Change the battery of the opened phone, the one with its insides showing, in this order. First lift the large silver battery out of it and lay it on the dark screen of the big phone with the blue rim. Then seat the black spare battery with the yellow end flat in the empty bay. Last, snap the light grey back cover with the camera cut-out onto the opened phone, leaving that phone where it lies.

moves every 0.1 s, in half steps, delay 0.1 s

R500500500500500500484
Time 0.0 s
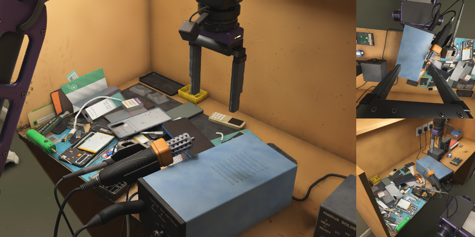C532 R517608436500600499427500569080e461525371

R492500506
R481500517500498500500
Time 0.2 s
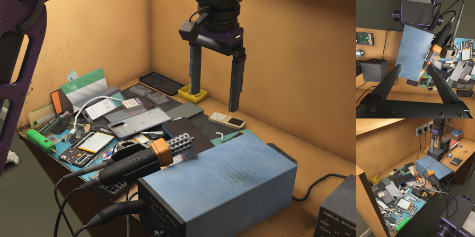C532 R517608436500600499427500569072e461525371

R459500534500494498500
R438502552500492496500
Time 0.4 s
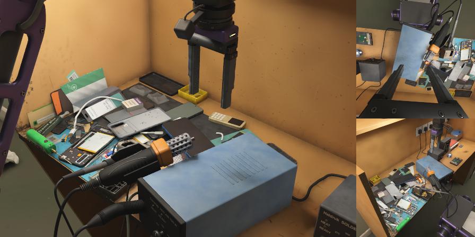C532 R514608438500600499427501568064e460525371

R421502567500490496500
R411500576500490496500
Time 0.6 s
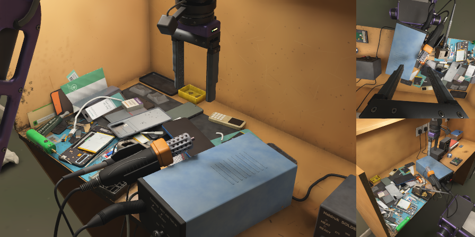C532 R508609443501600499425501566064e458525373

R405500580500488496500
R403502580500488496500
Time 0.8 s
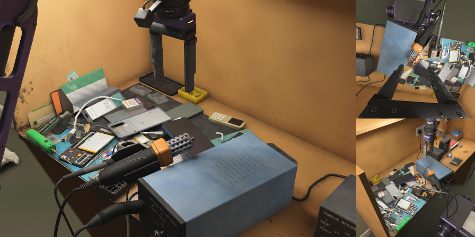C532 R496609453503600499422503562064e456525376

R405502582500488494500
R405500582500488494500
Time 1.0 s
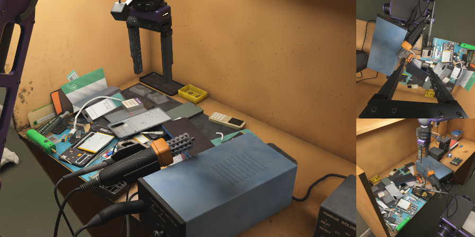C532 R486609462505600499419505558064e454526380

R407506578500490496500
R413518573500490498500
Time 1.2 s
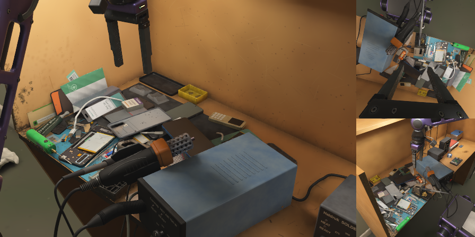C532 R475609471508600499417507555064e451529386

R424540563500492498500
R440566550500494498500
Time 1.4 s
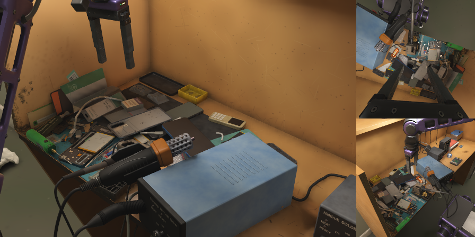C532 R466612479509600499415508552064e449532392

R456588540
R463608531
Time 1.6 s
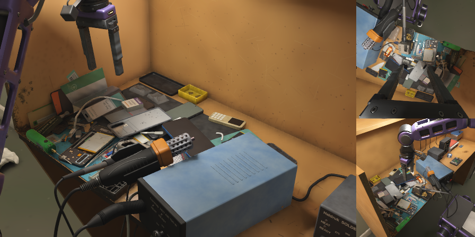C532 R460620484510600499414509550064e448536398

R469618527
R471620525
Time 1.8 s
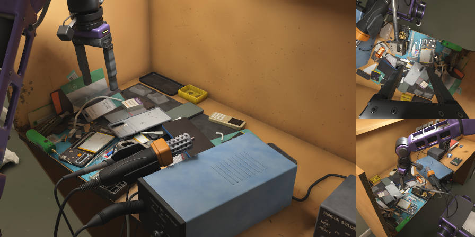C532 R456633487510600498414509550064e447540403

R471612525
R475600521
